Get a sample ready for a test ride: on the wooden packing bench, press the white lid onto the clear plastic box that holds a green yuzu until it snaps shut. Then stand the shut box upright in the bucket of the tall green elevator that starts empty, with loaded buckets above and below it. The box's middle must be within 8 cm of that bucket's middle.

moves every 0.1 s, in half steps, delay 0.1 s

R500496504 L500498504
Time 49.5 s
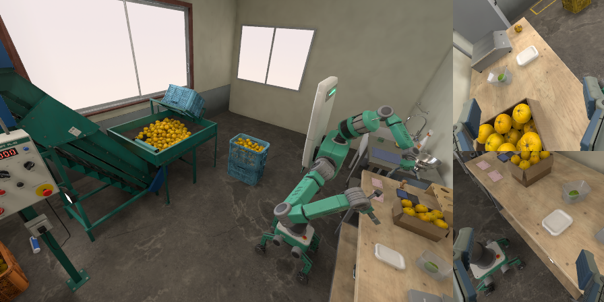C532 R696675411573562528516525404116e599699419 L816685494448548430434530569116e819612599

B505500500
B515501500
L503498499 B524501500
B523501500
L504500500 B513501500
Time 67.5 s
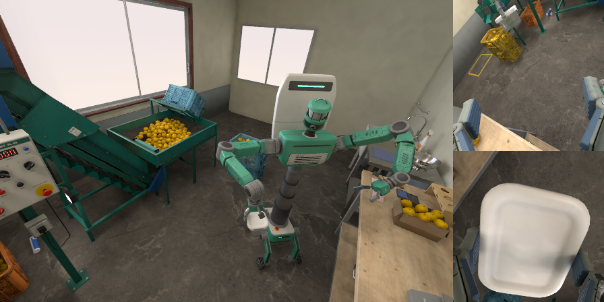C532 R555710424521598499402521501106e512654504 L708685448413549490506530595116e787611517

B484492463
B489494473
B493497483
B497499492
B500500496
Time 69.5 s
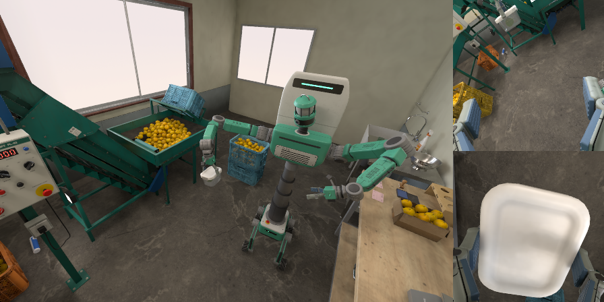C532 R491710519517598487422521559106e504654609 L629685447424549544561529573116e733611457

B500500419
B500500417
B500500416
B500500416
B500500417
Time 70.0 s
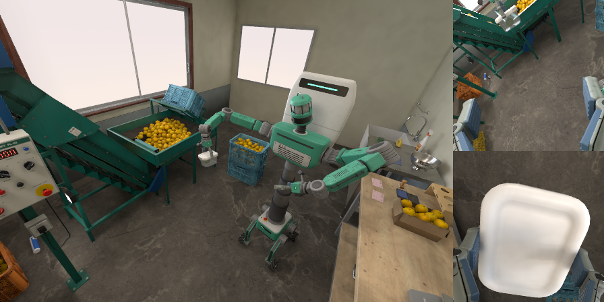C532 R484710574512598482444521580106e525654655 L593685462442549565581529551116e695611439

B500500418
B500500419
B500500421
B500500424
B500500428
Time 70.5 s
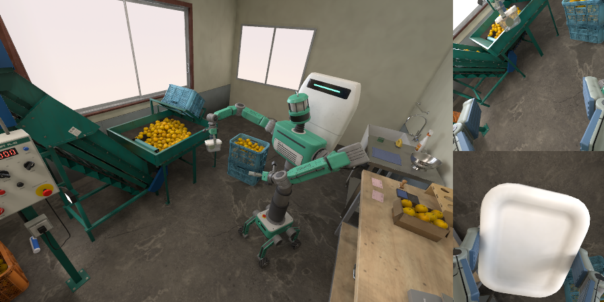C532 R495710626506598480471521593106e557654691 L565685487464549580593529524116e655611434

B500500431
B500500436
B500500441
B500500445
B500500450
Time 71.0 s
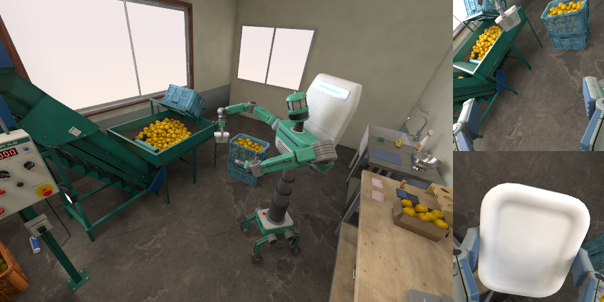C532 R513710663501598479494521598106e590654712 L548685512484549586596529501116e624611439

B500500457
B500500463
B500500469
B500500475
B500500482
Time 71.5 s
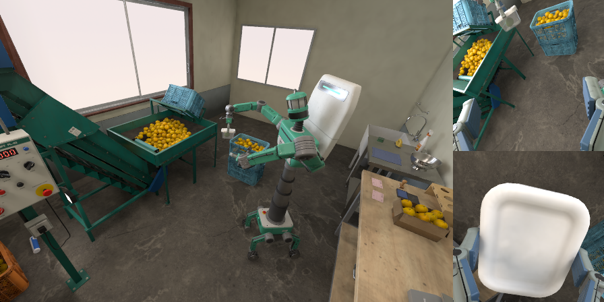C532 R528710682498598479507521597106e610654719 L542685527496549587595530488116e607611444

B500500489
hold
hold
hold
hold
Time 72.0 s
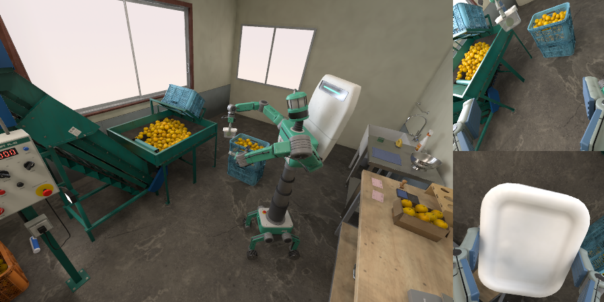C532 R530710684498598479509521597106e613654720 L541685529497549587595530487116e604611445

hold
B503499500
B514498500
B528496500
B541494500
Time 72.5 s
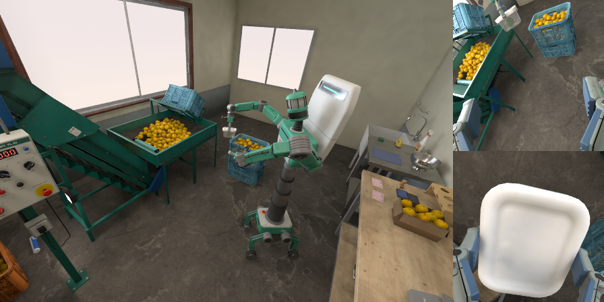C532 R525709685497598479509521597106e607654721 L537684530497548587594530487116e598611446

B551492500
B557492500
B558492500
B555492500
B547493500
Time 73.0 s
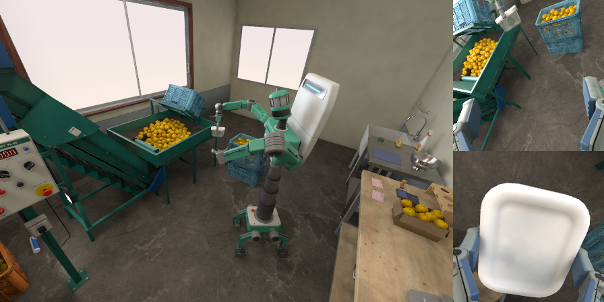C532 R494710688498598479509521597106e577654724 L505685533497549587595529487116e568611450

B536495500
B523497500
B510499500
B509499500
B521497500
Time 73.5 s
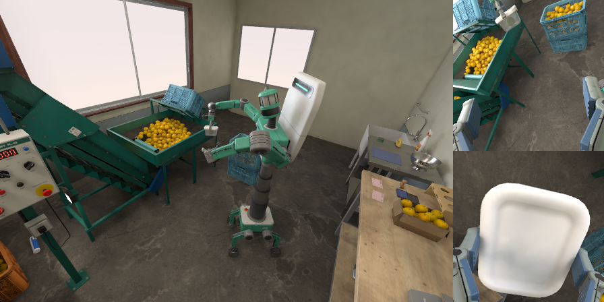C532 R483709689498598479509521597106e565654726 L494684534497549587594530486116e557611450

B536495500
B547493501
B555492501
B558491501
B557492501
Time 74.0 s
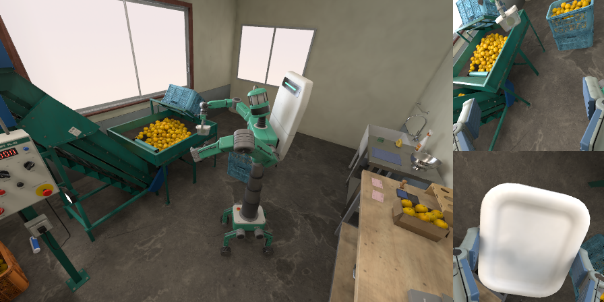C532 R455710691498598479509521597106e539654728 L467685537497548587595529487116e531611453

B551493501
B541494501
B528496500
B514498500
B508499500
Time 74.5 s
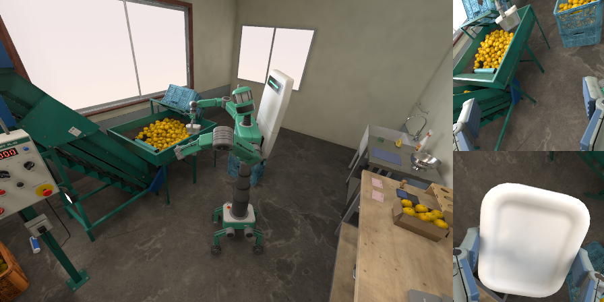C532 R435710694498598479509521597106e519654730 L447685539497549587595529487116e512611455

B515498501
B529496501
B543493501
B552492501
B557491501
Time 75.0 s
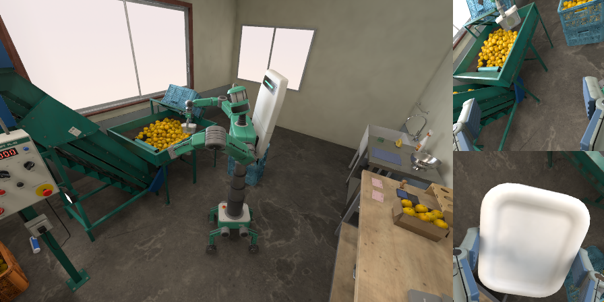C532 R418710694498598479508521597106e500654731 L430685539496548587595529488116e494611457

B558491502
B554492502
B546494501
B535496501
B522497501
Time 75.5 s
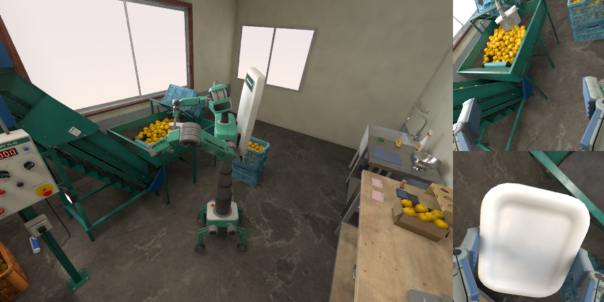C532 R390710697498598479508521597106e473654734 L403685543496549587595529488116e468611459

B510498500
B510497502
B521493505
B536488507
B547484508
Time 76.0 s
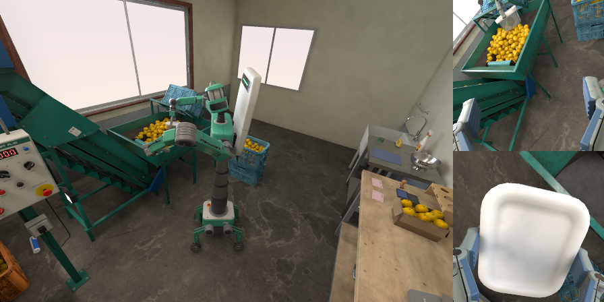C532 R379708696497598479506521598106e460654736 L395684542494548587595530489116e458611461

B553482509
B554482510
B551484510
B543488508
B531491506
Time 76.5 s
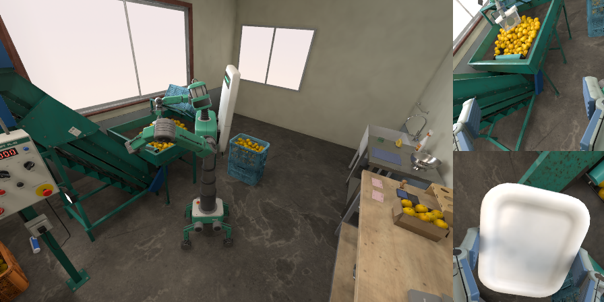C532 R345710701499598479503521598106e427654741 L366685547492549587595529492116e435611466

B517496503
B509498502
B513496503
B526491505
B540487507
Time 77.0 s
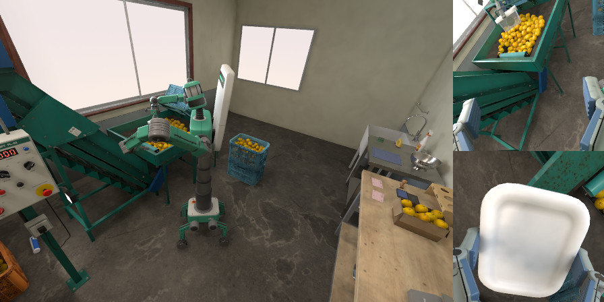C532 R336708698498598479502521598106e414654742 L359684545490548587595531494116e426611467

B550483509
B555482511
B554483511
B548485509
B539489507
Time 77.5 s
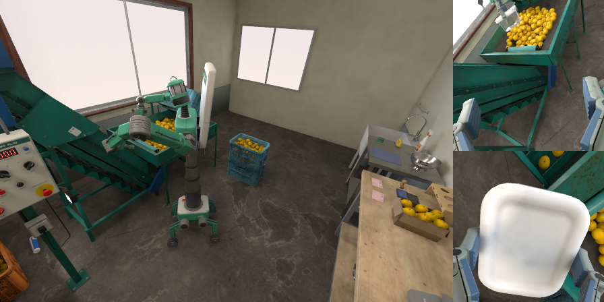C532 R301710701500598479498521598106e380654746 L329685548488549586596529497116e402611472

B526493505
B512497503
B509498502
B518495503
B532489506
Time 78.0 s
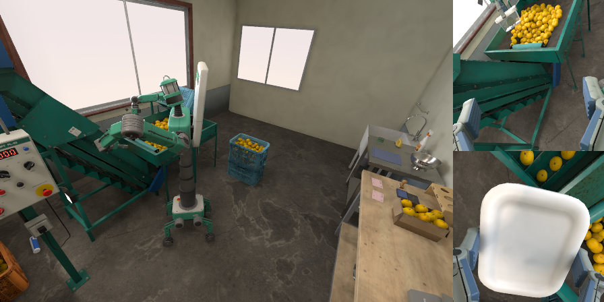C532 R291708699499598479497521598106e367654746 L322684546486548586595530499116e393611471

B544485508
B552483509
B555482509
B553483509
B546487508
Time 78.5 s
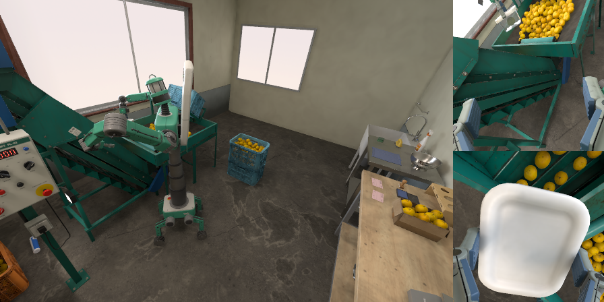C532 R257710699501598479494521598106e334654748 L293685548484549586596529502116e369611475

B534491507
B520495504
hold
hold
hold
